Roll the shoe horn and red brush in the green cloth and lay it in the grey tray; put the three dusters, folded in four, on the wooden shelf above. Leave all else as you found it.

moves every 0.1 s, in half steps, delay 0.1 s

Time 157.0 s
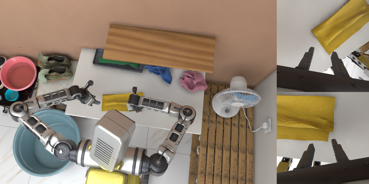C571 R495872353509599508595489529045e558811325 L430865363536593507566480428045e350791326

R497510503497512506500 L515518487486470512500
R499510504499512504500 L515518487488470513500
R499510501499512504500 L516518488489468515500
R499510501497512503500 L516518488491468513500
R500510500497512503500 L516518488491468513500
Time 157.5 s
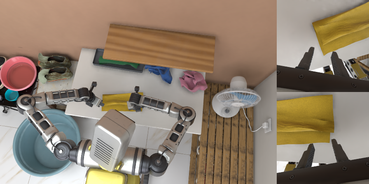C571 R494874353505600505598494518045e559813325 L434870359523597505586482451045e359789334

R499510501497512503500 L516518488491470513500e541494532
R500510503499512504500 L518520489492470512500e543494531
R499510501499512504500 L518520489494468513500
R499508501497510503500 L516518488494470513500
R499508501497510503500 L515516489495474512500
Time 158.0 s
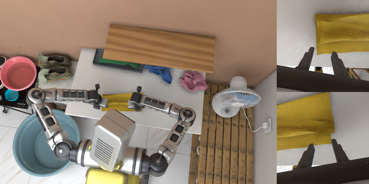C571 R494877354502600503600497507045e559815324 L439875356510599502597491479045e370788343

R499506501497508503500 L512514492496478510500
R501506501499506501500 L511512494498482509500
R501504501499504501500 L507508495500488506500
R500502500 L504504498500494503500
R499500501500502500500 L501502499499498501500
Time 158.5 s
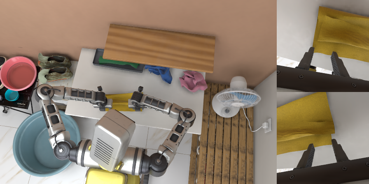C571 R494879354500600500600500501045e559816324 L442879354501600501600499498045e378790348

hold
R500500500
hold
hold
R500504500 L499504501
R500508500 L499508501
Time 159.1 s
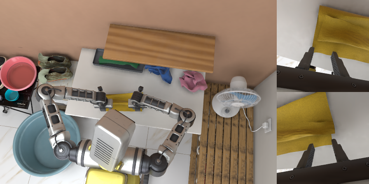C571 R494879354500600500600500500045e559816324 L442879354500600500600500499045e379790348

R500516500 L497514500
R500520497 L497520500
R500520497 L497520500
R500516500 L499516501
R501510501 L500510500
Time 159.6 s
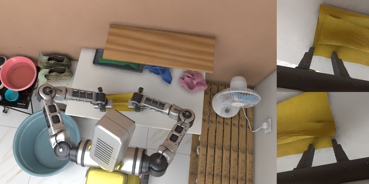C571 R494883354500600500600500500045e558818323 L442883354500600500600500499045e379792348

R500506500 L500506500
R500504500500500500497 L500504500500500500497
R500502500500500500509 L500504500500500500496
hold
R500502500500500500496 L500504500500500500497
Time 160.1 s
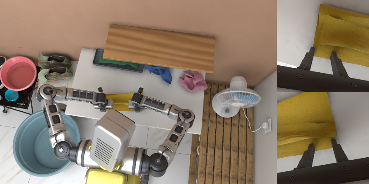C571 R494884354500600500600500500044e558819323 L442884354500600500600500499041e380793348

R497502500 L501504499
R497502500500500500496 L503504500500500500497
R497502500 L503504500
R496502499500500500496 L504504498500500500497
R494502500 L504504498
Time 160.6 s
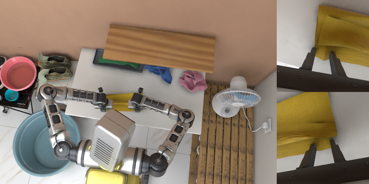C571 R493884354500600501600500500033e558819323 L442884354500600500600500499033e380793349

R494502500500500500496 L504504498500500500496
R494502500 L506504500
R496502499500500500496 L506504500499500499496
R496502499
R496502499500500500496 L503504500500500500496
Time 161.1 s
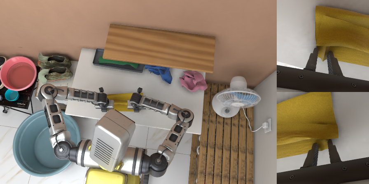C571 R492884354500600501600500500025e557819324 L443884354500600500600500499025e381793349

R494502500 L506504500
R496502502500500500496 L506504500500500500496
R496502502 L506504500
R497502500499500499496 L504504501500500500496
R496502499 L504504501
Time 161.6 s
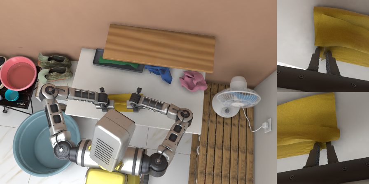C571 R491884354500600501600500500014e556819324 L445884354500600500600500499013e382793349

R496502499500500500496 L503504500500500500497
R494502500 L504504498
R496502502500500500497 L504504498500500500497
R497502500 L506504500
R497502500500500500497 L504504501499500501497
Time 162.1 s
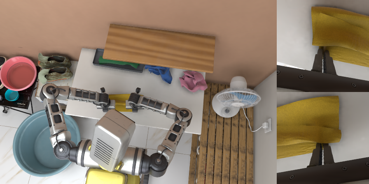C571 R490884354500600501600500499006e555820325 L446884354500600501600500499005e383793350

L504504501
R499502501 L503504500
hold
hold
R499502501500500500506 L500504500500500500506
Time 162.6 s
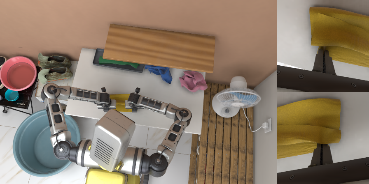C571 R489884354500600501600500499002e555820325 L447884354500600500600500499003e384794350

hold
R500502500
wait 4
R501498501 L500500500
R501494501 L500496503500500497500
R502484504500500503500 L503486506500502497500
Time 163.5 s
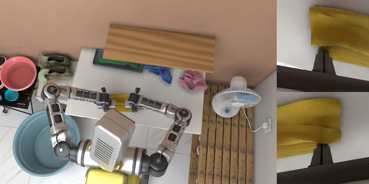C571 R489884354500600501600500499003e555820325 L447884354500600500600500499003e384793350

R503474506500502503500 L503474508500504497500e493480496
R505464507500504506500 L505464510498504496500e491476495
R506456508500504506500 L505456513498504496500
R505450507500504506500 L505450513500504494500
R505446507500504506500 L505446513500504494500
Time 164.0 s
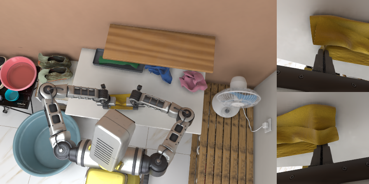C571 R490875356496600501600504497003e557816325 L448875357504600500600496496003e382789349

R506444505500504506500 L505444513498504493500
R506444503500504506500 L506444514500504494500
R504444504500506506500 L506444514500504494500
R504444504500506506500 L505444513500504494500
R504442504 L503444511500504494500
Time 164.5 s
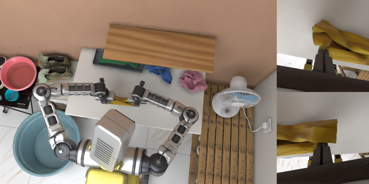C571 R492860357491600502599509492003e561810324 L449860360509600499599491492003e377783346

R503442503500502503500 L503442508498504496500
R503442503500504506500 L505442507498504496500e494474489
R503444500 L503444506500504497500
R503444500500502503500 L503444503500504497500
R500444500500502503500 L501444501
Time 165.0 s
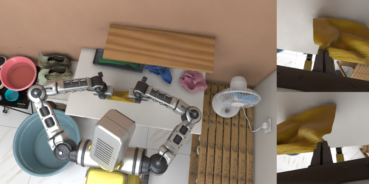C571 R493844357487599503599513490003e563804323 L450844362513599498598487489003e375778343

R501444499500504503500 L500444500500502497500
R501444496 L501442499500502497500
R501442496500502503500 L501442499500502497500
R500442494e501468499 L500444497500502497500
R500442494500502503500e497468500 L501444496
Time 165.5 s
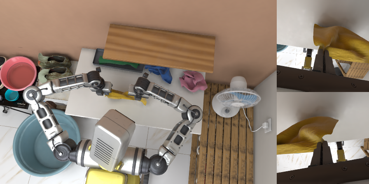C571 R493829357485599503598516487003e562797324 L450829362516599498598484487003e374773341

R500444492499502501500e499470499 L501444496501502499500
R500448492499502501500e494470500 L500446494
R498452490e498462496 L498452493499502499500
R498460493e502460491 L500460494
R500470494e501470493 L500470494
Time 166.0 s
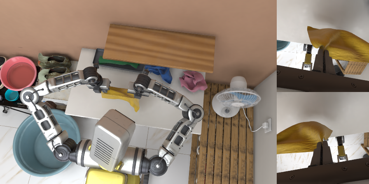C571 R492814354484599503598517486003e562788323 L450815361517598497597482485003e373767338

R501480496 L500480497
R500488497 L500488500
R499494499 L500494500
hold
hold
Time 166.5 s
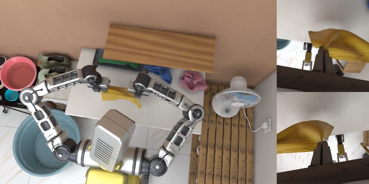C571 R492810353484599503598517486003e562783323 L450811360517598497597482485003e374766337

hold
hold
hold
hold
hold
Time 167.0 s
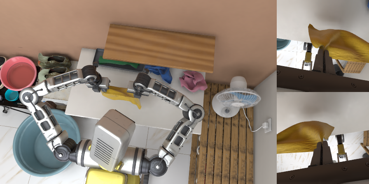C571 R492810353484599503598517486003e562783323 L450811360517598497597482485003e374766337

hold
hold
hold
hold
hold
